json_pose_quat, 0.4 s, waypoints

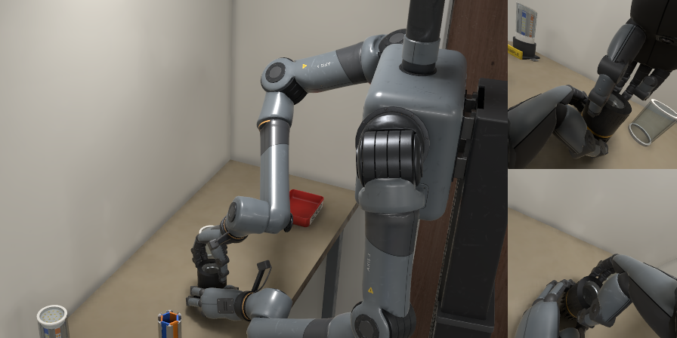R 449 -3 88, -1 1 -100, 82 -58 -2, 61, tips 17 8 124, 27 85 125, 6 85 124, -13 40 65. L 447 2 23, 38 -77 -51, -90 -44 0, 61, tips 17 -7 124, 27 -84 124, 6 -84 125, -14 -43 56. Camera 0 1388 1198, 22 -84 -50, -96 -26 3
{"right": {"position": [0.449, -0.003, 0.088], "rotation": [0.007, -0.888, -0.461, 0.003], "gripper": 0.061, "thumb": [0.017, 0.008, 0.124], "index": [0.027, 0.085, 0.125], "middle": [0.006, 0.085, 0.124], "ring": [-0.013, 0.040, 0.065]}, "left": {"position": [0.447, 0.002, 0.023], "rotation": [0.263, 0.736, -0.461, 0.421], "gripper": 0.061, "thumb": [0.017, -0.007, 0.124], "index": [0.027, -0.084, 0.124], "middle": [0.006, -0.084, 0.125], "ring": [-0.014, -0.043, 0.056]}}

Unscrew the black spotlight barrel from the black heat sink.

{"right": {"position": [0.451, -0.002, 0.090], "rotation": [0.010, -0.612, -0.791, 0.000], "gripper": 0.046, "thumb": [0.020, 0.046, 0.116], "index": [0.025, 0.065, 0.123], "middle": [0.006, 0.065, 0.120], "ring": [-0.013, 0.040, 0.061]}, "left": {"rotation": [0.265, 0.733, -0.460, 0.425], "gripper": 0.046, "thumb": [0.021, -0.047, 0.116], "index": [0.025, -0.063, 0.121], "middle": [0.006, -0.066, 0.121], "ring": [-0.013, -0.042, 0.056]}}
